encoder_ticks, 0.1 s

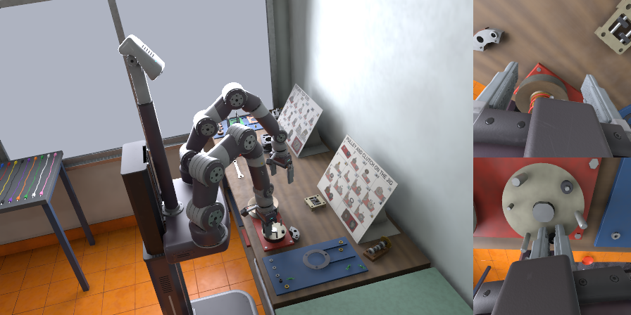R joints -30 14 48 108 0 10 17, 298 -54 56, -1 -1 -100, 23 -97 0, 11. L joints 0 30 11 107 0 31 30, 445 188 140, 1 0 -100, 50 -87 1, 94. Torso joints 699. Base. Camera 43 -1240 1188, 12 84 -53, 97 -21 -11
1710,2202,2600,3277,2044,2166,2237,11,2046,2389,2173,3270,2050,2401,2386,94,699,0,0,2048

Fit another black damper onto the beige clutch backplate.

1709,2205,2602,3276,2043,2161,2238,0,2046,2389,2173,3270,2050,2401,2386,94,699,0,0,2048
